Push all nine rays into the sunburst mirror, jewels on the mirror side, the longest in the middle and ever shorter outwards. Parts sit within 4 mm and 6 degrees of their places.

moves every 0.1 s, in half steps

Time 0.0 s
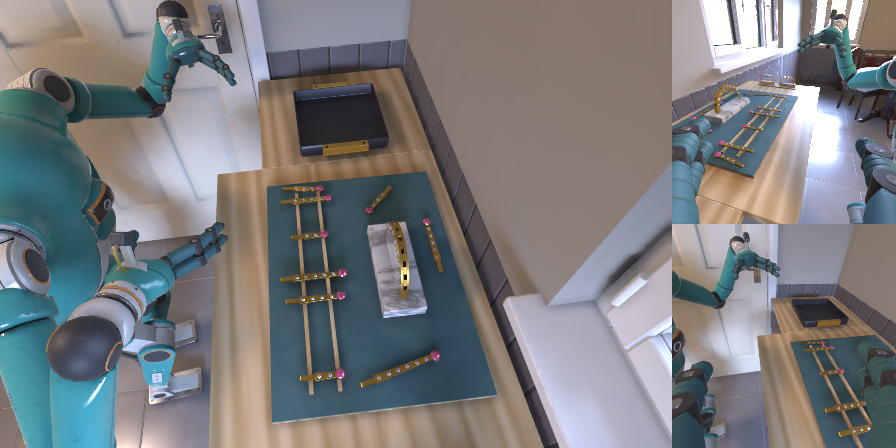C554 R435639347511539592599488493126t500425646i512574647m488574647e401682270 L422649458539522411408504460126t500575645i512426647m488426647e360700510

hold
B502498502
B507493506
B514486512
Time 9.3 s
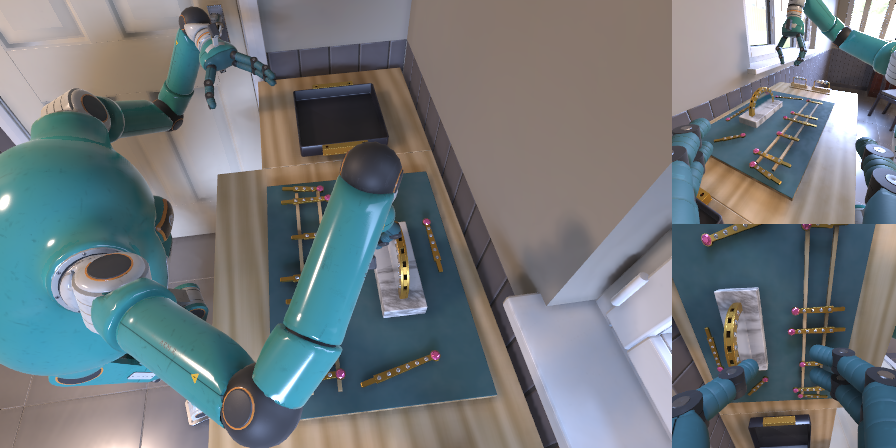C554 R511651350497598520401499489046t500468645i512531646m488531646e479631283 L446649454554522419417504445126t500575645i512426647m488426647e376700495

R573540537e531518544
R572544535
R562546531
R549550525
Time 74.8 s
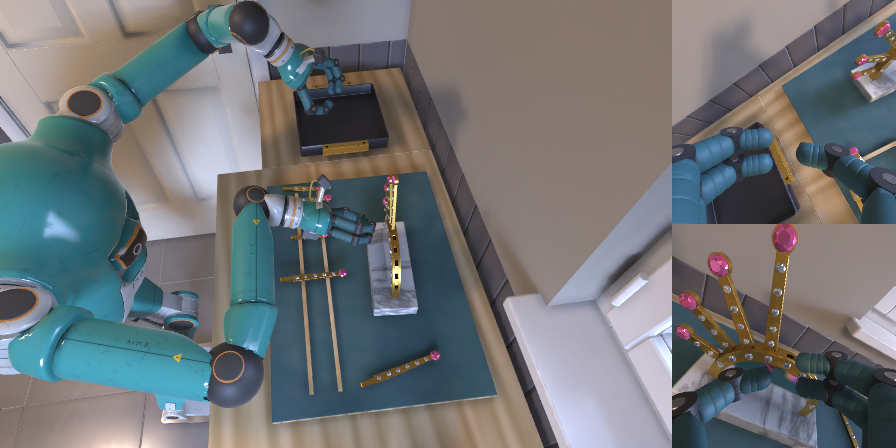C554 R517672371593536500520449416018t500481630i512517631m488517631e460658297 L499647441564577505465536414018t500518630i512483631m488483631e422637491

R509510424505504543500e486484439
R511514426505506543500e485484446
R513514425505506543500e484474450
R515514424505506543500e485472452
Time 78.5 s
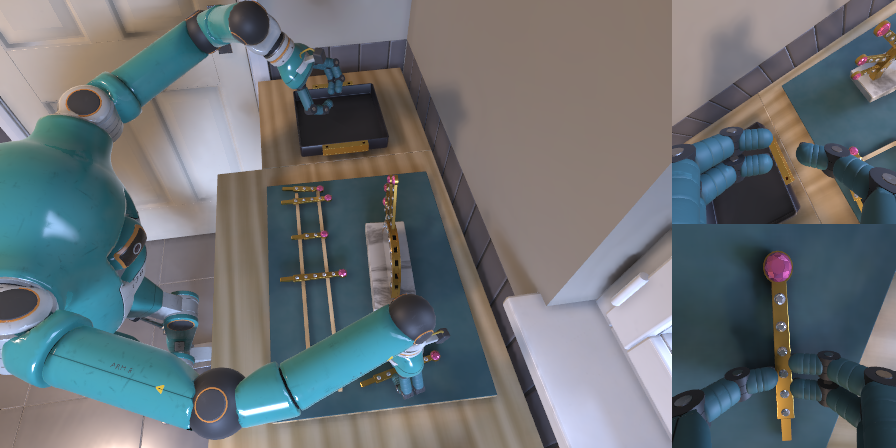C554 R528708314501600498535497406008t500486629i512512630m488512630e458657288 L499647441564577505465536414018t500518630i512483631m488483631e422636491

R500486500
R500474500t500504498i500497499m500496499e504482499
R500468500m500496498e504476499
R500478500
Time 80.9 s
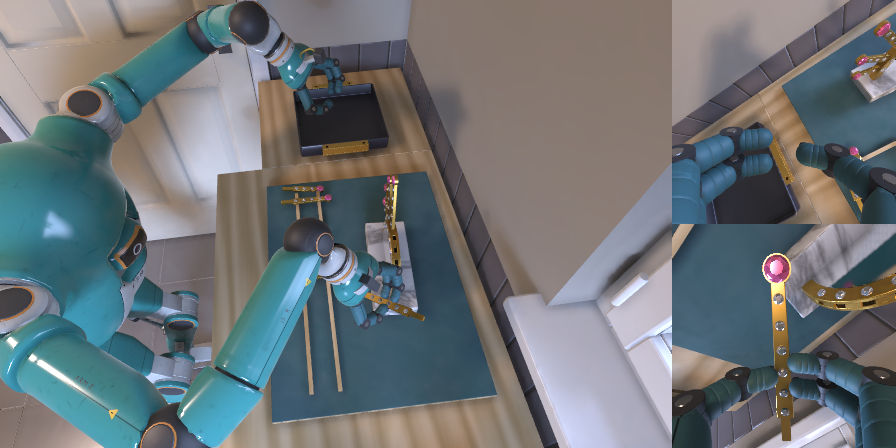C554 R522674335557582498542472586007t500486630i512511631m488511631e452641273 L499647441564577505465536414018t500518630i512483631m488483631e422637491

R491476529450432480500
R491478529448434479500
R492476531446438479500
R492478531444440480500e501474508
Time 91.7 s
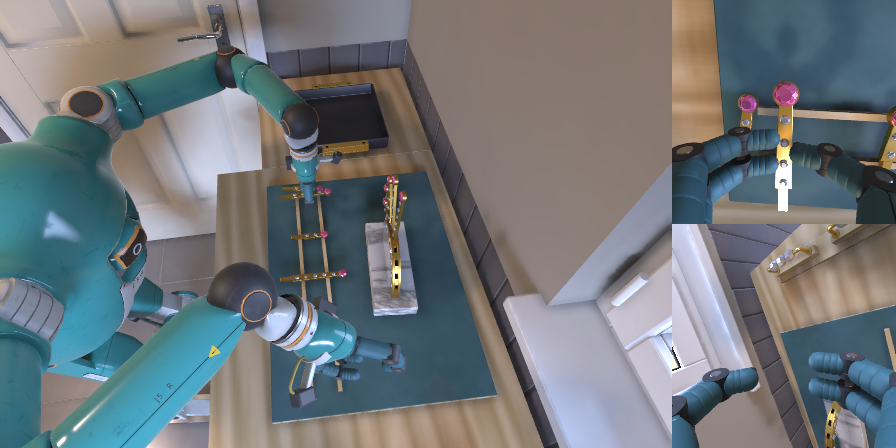C554 R513646296564577491426564519040t500471629i512528631m488528630e422613251 L482701419500600503511503401007t500513630i512489631m488488631e436650476

hold
L502486495501500496500
L503464486500504489500t500492495i500507497m500507496
L509448471501510480500e505468492
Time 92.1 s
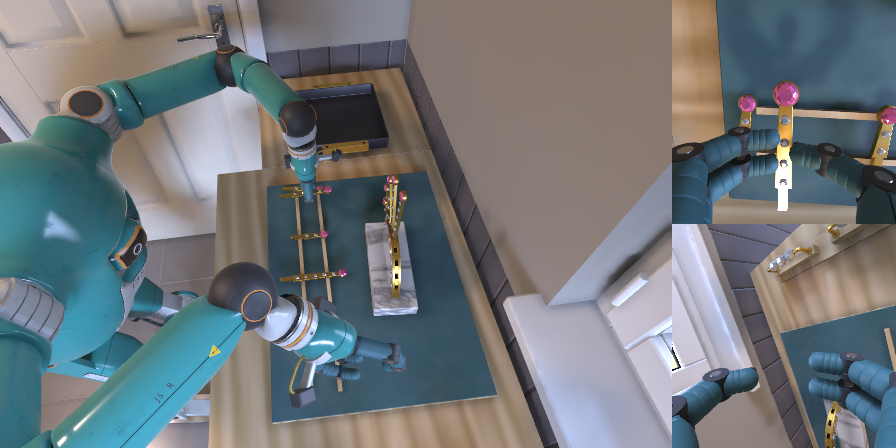C554 R513646296564577491426564519040t500471629i512528631m488528630e422613251 L482697418504600503510503401007t500513630i512489631m488488631e437649476

L515444454504514469500
L519448442506516464500
L521454435507518461500
L524458432507518461500
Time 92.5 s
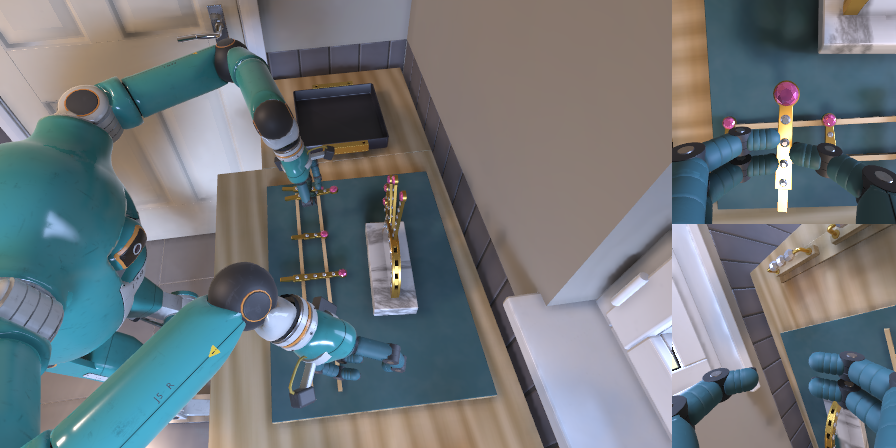C554 R513646296564577491426564519040t500471629i512528631m488528630e422613251 L487685406530595505499506400007t500513630i512489631m488489631e440642470

L526462431508516463500
L528466430510514462500
L527468428512514462500e521480448
L529470428512516462500e519478442
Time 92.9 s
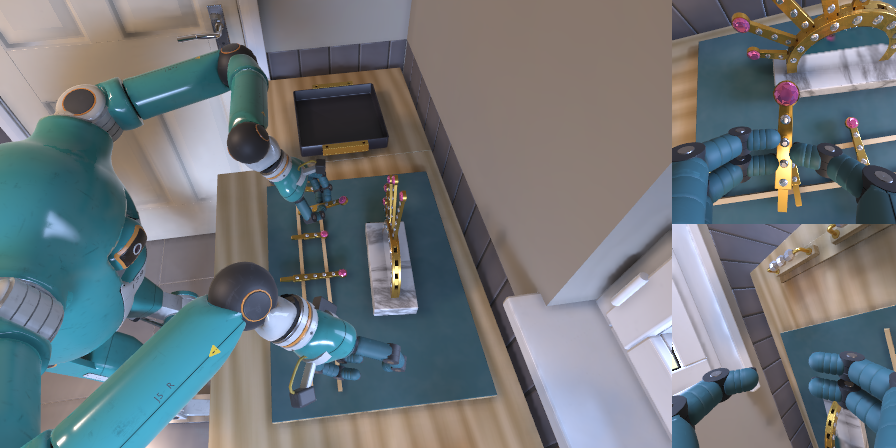C554 R513646296564577491426564519040t500471629i512528631m488528630e422613251 L494677390557582507490515402007t500513630i512489631m488489631e445638459

L531470427514514461500
L532472429514512461500
L532476429514512461500
L534476428516512462500e511486430
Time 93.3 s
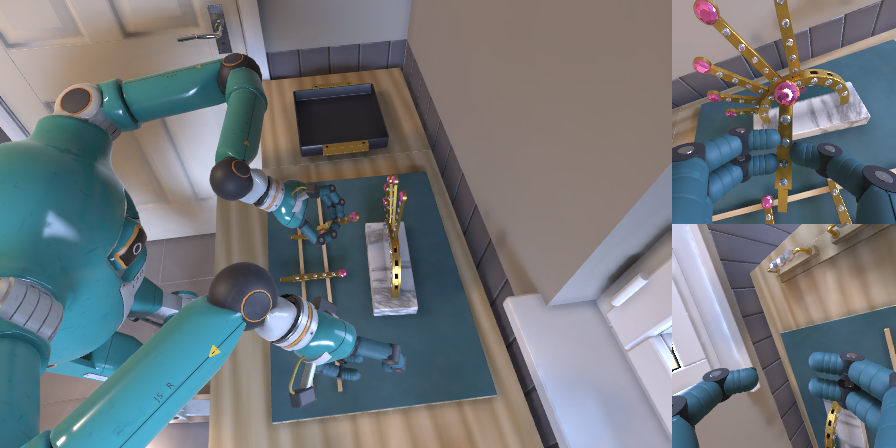C554 R513646296564577491426564519040t500471629i512528631m488528630e422613251 L501670374579561508487529405007t500513630i512489631m488489631e449636444

L536478429516510462500e508486427
L539478431515510460500e506506430
L540480434518510462500e506532434
L545484437518508462500e504546435
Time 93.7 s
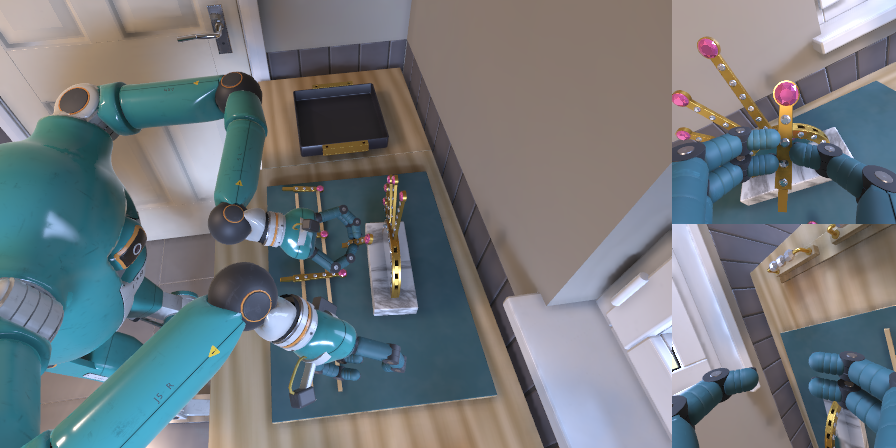C554 R513646296564577491426564519040t500471629i512528631m488528630e422613251 L510665359593535508491545411007t500513630i512489631m488489631e451637429

L550488439517506460500e500552436
L551492447518504462500e495544440
L553498459517504464500e492534450
L552502475513504472500e493536464
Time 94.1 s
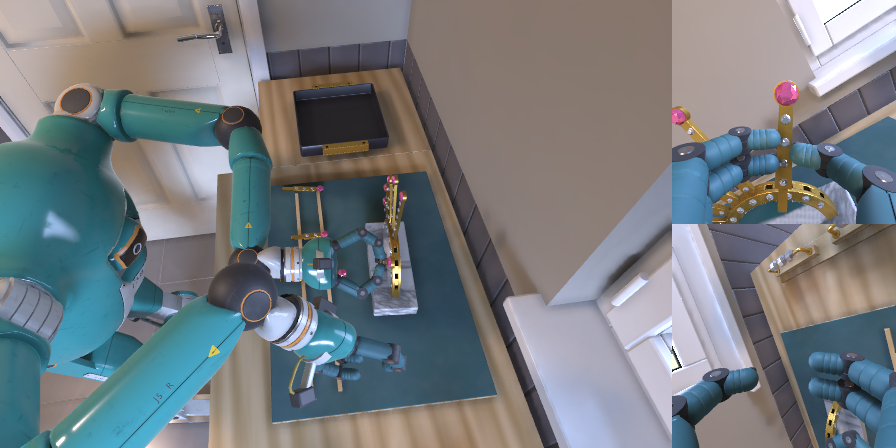C554 R513646296564577491426564519040t500471629i512528631m488528630e421612251 L522662347600506508503558418007t500513630i512489631m488489631e450646415

L546510492509502484500e496536482
L534510500504500492500e498520488
hold
L503500501
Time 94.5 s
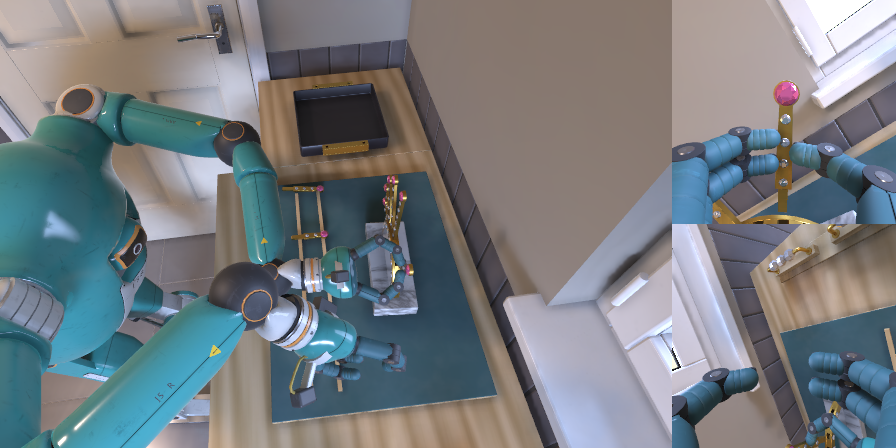C554 R513646296564577491426564519040t500471629i512528631m488528630e422613251 L529663346600498508508560421007t500513630i512489631m488489631e449651412

hold
hold
hold
L498512505502502499500
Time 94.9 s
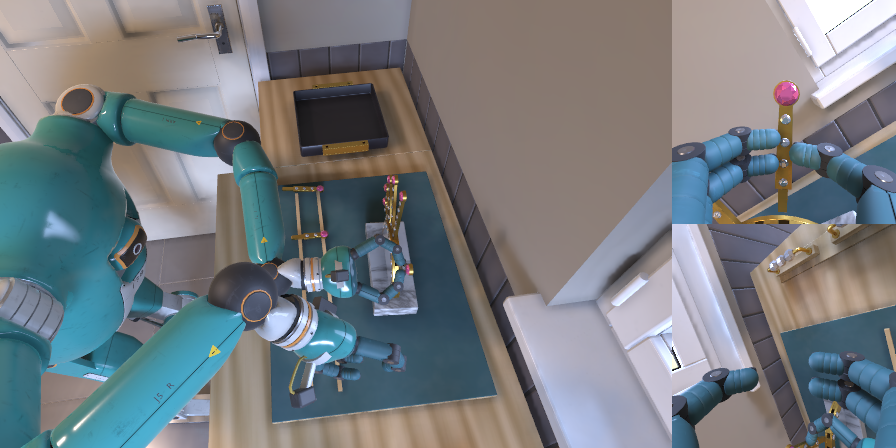C554 R513646296564577491426564519040t500471629i512528631m488528630e422613251 L529664346600498507507560421007t500513630i512489631m488489631e449651412

L497522510501502497500
L500520511
L499512509e500518511
L498510507e499522509
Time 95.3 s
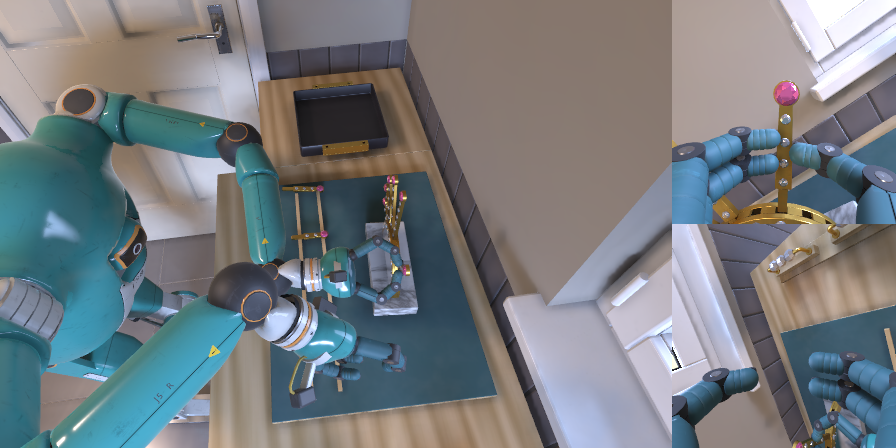C554 R513646296564577491426564519040t500471629i512528631m488528630e422613251 L529668348600497507507561421007t500513630i512489631m488489631e449655415

L500508506e499518509
hold
hold
L500500500
hold
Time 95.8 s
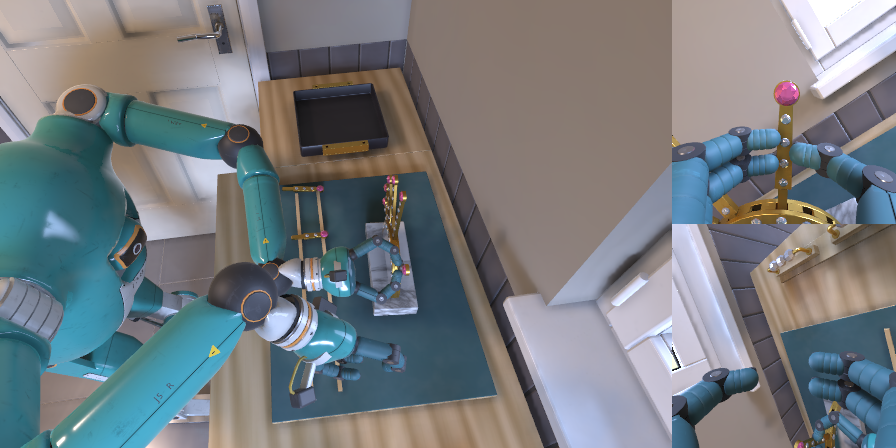C554 R513646296564577491426564519040t500471629i512528631m488528630e422613251 L529668349600496507507561421007t500513630i512489631m488488631e449657416

hold
hold
L499506504
L499512509
L500516511
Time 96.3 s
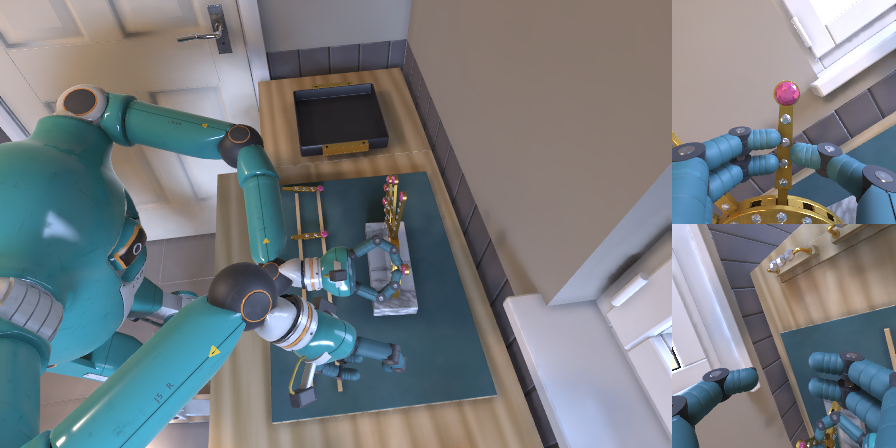C554 R513646296564577491426564519040t500471629i512528631m488528630e422613251 L529670350600497507508561421007t500513630i512489631m488488631e449658417

L500514511
L499512509
L500508506t500494497i500505497m500506497
Lt500498499i500502499m500502499
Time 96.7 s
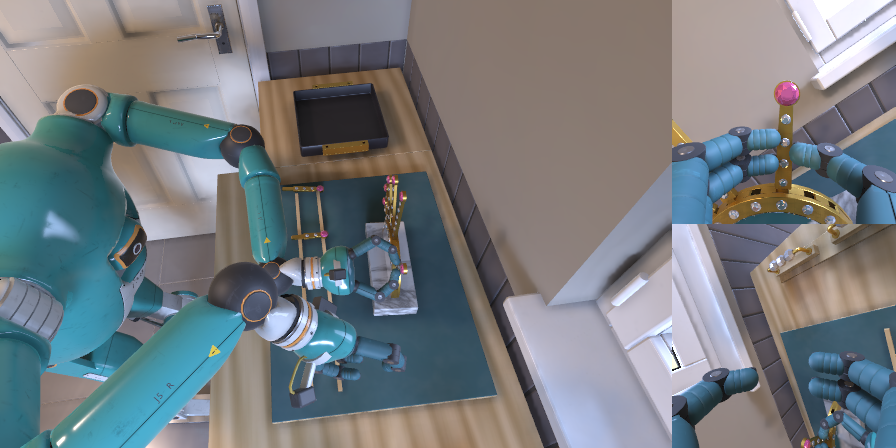C554 R513646296564577491426564519040t500471629i512528631m488528630e422613251 L528672352600496507508561421007t500513630i512489631m488489631e449659418

L500502500t500501500i500499500m500499500
L500502500t500502500i500498500m500497500
Lt500504500i500496500m500496500
Lt500505500i500494500m500495500
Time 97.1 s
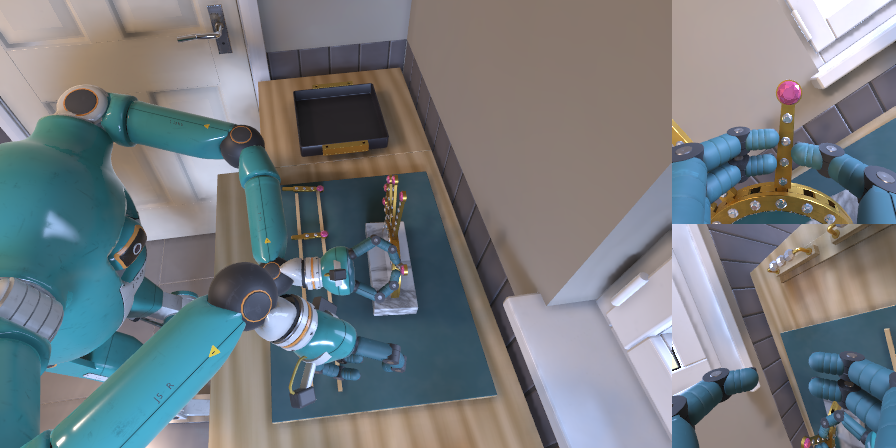C554 R513646296564577491426564519040t500471629i512528631m488528630e422613251 L529673352600496507508561421011t500515630i512487631m488486631e449659418

Lt500503500
hold
Li500499500
hold
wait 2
